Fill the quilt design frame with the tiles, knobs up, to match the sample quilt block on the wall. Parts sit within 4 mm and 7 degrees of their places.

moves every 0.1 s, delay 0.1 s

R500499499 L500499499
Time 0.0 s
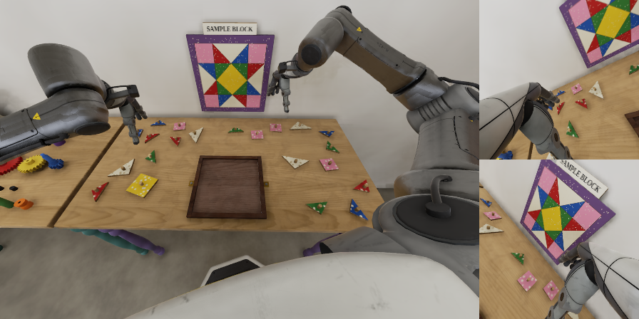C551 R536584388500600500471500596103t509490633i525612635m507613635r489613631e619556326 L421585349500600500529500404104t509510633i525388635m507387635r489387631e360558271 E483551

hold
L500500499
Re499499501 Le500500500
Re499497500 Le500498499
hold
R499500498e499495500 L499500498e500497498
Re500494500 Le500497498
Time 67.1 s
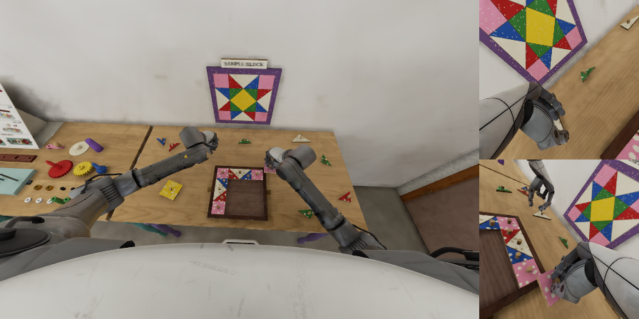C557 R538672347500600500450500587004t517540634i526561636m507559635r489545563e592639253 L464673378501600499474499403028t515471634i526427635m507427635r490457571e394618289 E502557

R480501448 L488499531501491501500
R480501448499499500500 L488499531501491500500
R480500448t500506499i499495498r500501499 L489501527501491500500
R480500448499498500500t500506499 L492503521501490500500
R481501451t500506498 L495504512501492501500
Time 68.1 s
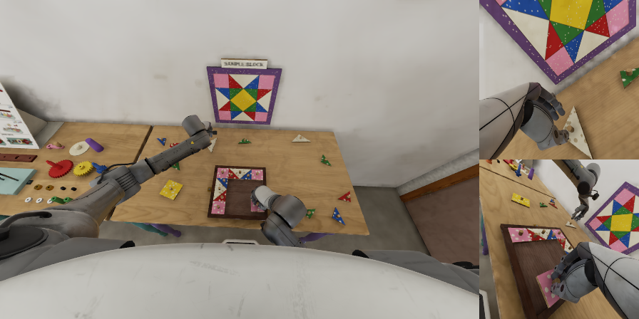C557 R520674302501600500447500585004t517540634i526561635m507559635r489546562e584642213 L457675397500600500496500400028t515471634i526427635m507427635r490457571e405617299 E502557

R500514497t500506498
R500511498t500506498 L501499499
R500505499t500506498
R500502499t500506498
Rt500506499
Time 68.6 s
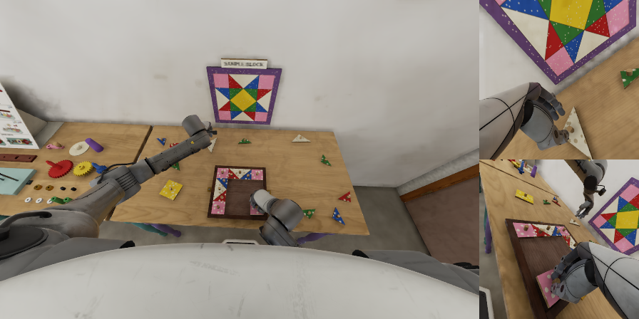C557 R520680301501600499447501585004t517540634i526561635m507559635r489546562e584641210 L457675396500600500496500400028t515471634i526427635m507427635r490457571e405617299 E502557

Rt500506499
Rt500507498
Rt500507498m500499500
Rt500506498 L500500499
R502501498t500506498 L500506499
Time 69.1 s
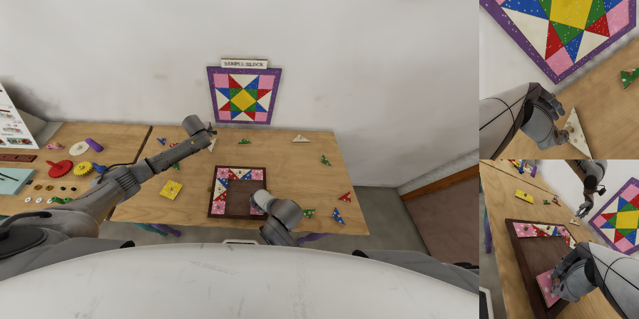C557 R520680301501600499447501585004t517540634i526561635m507559635r489546562e584641210 L457675396500600500496500400028t515471634i526427635m507427635r490457571e405617299 E502557

R503503498500501501500t500506498m500498499 L500512500t500499500m500502500
R502505499t500506498 L500516500t501495500i500504500m500505500e504502500
R501506499500501500500t500506498 L500516499501501500500m500505500
R502505497t500506498 L500513499t501496500i500504500m500505500
R503503496t500505499i499497499m500499500 L500510499t501496500i500504500m500505500
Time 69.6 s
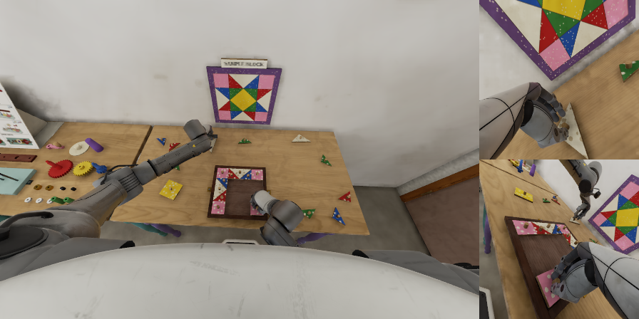C557 R521682301500600499448501585004t517540634i526561635m507559635r489546562e584641209 L457682397500600500495500400019t516467634i526431635m507432635r490457571e406618298 E502557

Rt500502500i500499500 L500506499i500504500m500505500
R501501498t500499500i500501500m500501500 L500503499t501496500i500504500m500505500
Lt501496500i500504500m500505500
Rt500499500i500501500m500501500 Lt501496500i500504500m500505500
Rt500499500m500501500 Lt501496500i500504500m500505500
